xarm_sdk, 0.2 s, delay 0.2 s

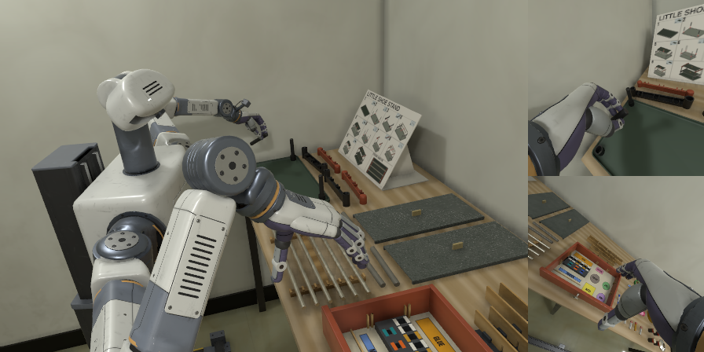R 411 -325 1184, 5 3 -100, 95 29 6, 96, tips 15 -12 123, 21 106 124, 4 106 125, -13 107 122, -28 104 102. L 234 829 974, 42 -1 -91, -39 -90 -17, 10, tips 15 -35 124, 24 -61 125, 6 -60 125, -10 -42 56, -22 -42 51. Base. Camera 411 -841 1572, -10 90 -42, 99 6 -11
right.set_servo_cartesian([411.2, -324.8, 1183.7, 176.5, -0.9, 107.1])
right.set_gripper_position(850)
right.move_thumb(15.0, -12.0, 123.1)
right.move_index(21.1, 105.6, 124.2)
right.move_middle(4.0, 106.3, 125.3)
right.move_ring(-12.5, 106.7, 121.6)
right.move_little(-28.2, 104.4, 102.2)
left.set_servo_cartesian([234.5, 829.4, 973.6, -169.3, -22.3, -27.4])
left.set_gripper_position(92)
left.move_thumb(14.9, -34.9, 124.2)
left.move_index(23.6, -60.6, 125.5)
left.move_middle(6.2, -60.1, 124.9)
left.move_ring(-10.0, -42.1, 56.2)
left.move_little(-22.0, -42.1, 50.9)
base.move(0.0, 0.0, 0.0)

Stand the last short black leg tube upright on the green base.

right.set_servo_cartesian([410.8, -324.6, 1183.8, 176.5, -0.9, 107.1])
left.set_servo_cartesian([220.0, 844.6, 958.5, -164.7, -38.0, -15.9])
left.set_gripper_position(0)
left.move_thumb(16.2, -51.1, 118.3)
left.move_index(21.9, -51.7, 122.6)
left.move_middle(5.7, -51.6, 121.2)
left.move_ring(-10.5, -41.6, 56.8)
left.move_little(-21.6, -42.1, 50.8)
base.move(0.0, 0.1, 0.0)
